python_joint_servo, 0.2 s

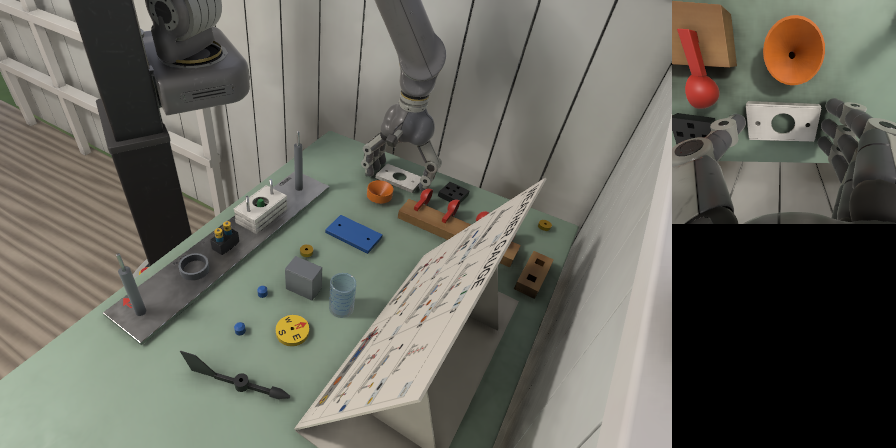R joints 53 39 14 113 -24 36 -158, 430 -320 25, -1 2 -100, -50 87 3, 105, tips 0 -65 176, 30 64 178, 0 63 178, -30 63 178. Torso joints 759. Base. Camera -125 -1028 665, 36 64 -68, 89 -45 4
arm.servo_j([0.921, 0.675, 0.240, 1.971, -0.427, 0.634, -2.761])
arm.gripper.move(0.105)
arm.move_thumb(0.000, -0.065, 0.176)
arm.move_index(0.030, 0.064, 0.178)
arm.move_middle(0.000, 0.063, 0.178)
arm.move_ring(-0.030, 0.063, 0.178)
torso.move(0.759)
base.move(0.000, 0.000, 0.000)

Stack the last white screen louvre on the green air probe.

arm.servo_j([0.919, 0.680, 0.238, 1.972, -0.427, 0.626, -2.756])
arm.gripper.move(0.099)
arm.move_thumb(0.000, -0.063, 0.176)
arm.move_index(0.030, 0.060, 0.178)
arm.move_middle(0.000, 0.059, 0.178)
arm.move_ring(-0.030, 0.059, 0.178)
